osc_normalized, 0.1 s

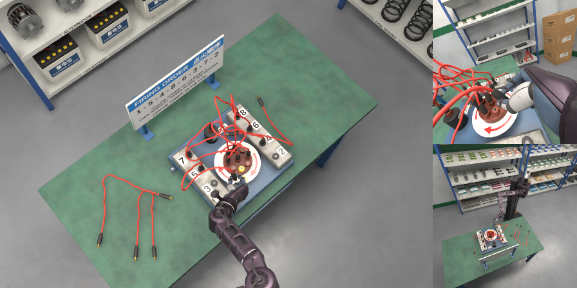R 66 -752 199, 46 -71 -53, -84 -54 0, 2, tips 10 29 104, 13 50 105, 6 38 52, -8 35 47, -18 35 43. Base. Camera -21 -253 1744, 11 -36 -93, -95 -32 1

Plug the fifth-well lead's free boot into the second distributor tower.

[0.023, -0.078, -0.066, -0.049, -0.036, -0.013, 1.00, 0.009, 0.002, -0.003, 0.000, 0.000, 0.000, 0.000, 0.000, 0.000, 0.000, 0.000, 0.000, 0.000, 0.000, 0.000, 0.000, 0.000, 0.000]
